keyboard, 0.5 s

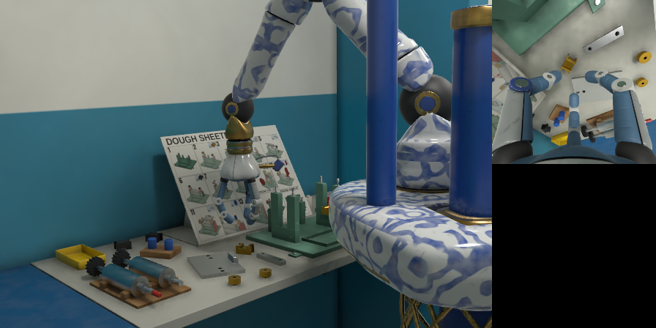R -18 315 1262, 1 100 0, -36 0 -93, 42, tips 0 -30 146, 25 14 147, -24 14 147. Base. Camera 407, 0 15 99, 100 3 0

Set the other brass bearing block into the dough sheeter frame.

> a1 f33 s1
